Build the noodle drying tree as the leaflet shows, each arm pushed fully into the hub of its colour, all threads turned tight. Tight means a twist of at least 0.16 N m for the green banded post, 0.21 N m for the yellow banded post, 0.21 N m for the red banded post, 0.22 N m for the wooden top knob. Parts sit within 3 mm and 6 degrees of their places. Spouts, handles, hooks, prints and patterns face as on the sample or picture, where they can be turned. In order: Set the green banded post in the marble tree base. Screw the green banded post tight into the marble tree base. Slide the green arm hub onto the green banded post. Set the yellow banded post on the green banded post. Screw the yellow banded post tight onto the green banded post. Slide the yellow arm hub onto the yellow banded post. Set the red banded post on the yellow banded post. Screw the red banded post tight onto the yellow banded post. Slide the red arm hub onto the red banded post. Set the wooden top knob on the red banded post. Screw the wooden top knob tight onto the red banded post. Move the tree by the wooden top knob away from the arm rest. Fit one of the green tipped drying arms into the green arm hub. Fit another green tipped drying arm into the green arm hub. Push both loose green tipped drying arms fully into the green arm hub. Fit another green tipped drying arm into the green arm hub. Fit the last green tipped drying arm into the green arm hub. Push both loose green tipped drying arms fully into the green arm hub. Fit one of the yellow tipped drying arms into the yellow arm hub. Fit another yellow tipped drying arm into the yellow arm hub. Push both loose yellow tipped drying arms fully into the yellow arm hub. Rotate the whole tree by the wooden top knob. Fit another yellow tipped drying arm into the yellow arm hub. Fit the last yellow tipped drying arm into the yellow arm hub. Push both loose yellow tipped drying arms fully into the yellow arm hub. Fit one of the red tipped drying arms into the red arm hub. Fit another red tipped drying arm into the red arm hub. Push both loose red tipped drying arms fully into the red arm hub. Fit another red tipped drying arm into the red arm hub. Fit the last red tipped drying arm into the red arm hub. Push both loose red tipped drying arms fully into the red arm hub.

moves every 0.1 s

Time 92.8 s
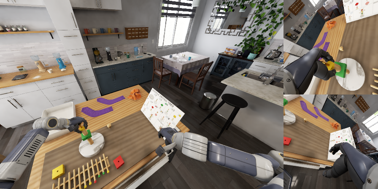C536 R531627310500600500474500597070t515505625i524590626m506589625r490540566l478539560e614592271 L398646344500600499474499403022t515472624i524436626m506435625r490460559l479460554e386604243 E500537

L500499499500548499500r500499498l500499498
L501499499501549500500e495483536
L501499499501551500500
L501499499500553500500r500499498l500499498
L501499499500554500500
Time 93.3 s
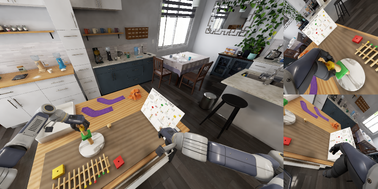C537 R531627310500600500474500597070t515505625i524590626m506589625r490540566l478539560e614592271 L398646344500600499403500474022t515472624i525436626m506435625r490459557l478459551e385594263 E500537

L501499499500552500500e516472558
L501499499500543500500t502484496r499498499
L501498499500531500500
L501498499500517500500
hold
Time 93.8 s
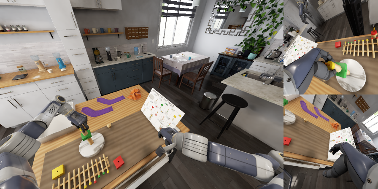C537 R531627310500600500474500597070t515505625i524590626m506589625r490540566l478539560e614592270 L398646344501600499405501532022t516473624i525436626m506435625r490457556l478458550e393584284 E500537

L501499498
hold
hold
L501499499500499500500t500489497i498507498m500504499
L501499499500495500500t500497500i499502500m500501500
